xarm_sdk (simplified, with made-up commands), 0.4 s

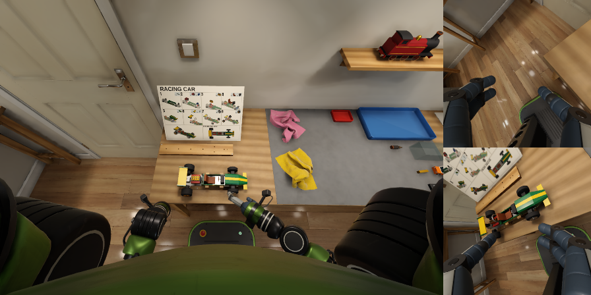R 240 -68 991, 55 34 -76, -23 -81 -53, 69, tips 0 -44 145, 12 43 146, -12 42 146. L 181 295 913, -3 57 -82, 69 -58 -43, 69, tips 0 44 145, 12 -43 146, -12 -43 146. Base. Head 0 62. Camera 93 0 1684, 47 0 -88, 0 -100 0
right.set_servo_cartesian([240.3, -67.8, 991.0, -145.0, -21.7, -30.3])
right.set_gripper_position(465)
right.move_thumb(0.0, -43.6, 145.3)
right.move_index(11.5, 42.8, 146.5)
right.move_middle(-11.5, 42.1, 146.2)
left.set_servo_cartesian([180.9, 294.6, 913.2, -152.3, -22.0, 39.0])
left.set_gripper_position(468)
left.move_thumb(0.0, 43.6, 145.0)
left.move_index(11.5, -43.2, 146.5)
left.move_middle(-11.5, -42.5, 146.5)
base.move(0.0, 0.0, 0.0)
head.move(0.0, 62.1)

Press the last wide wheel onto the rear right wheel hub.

finish()
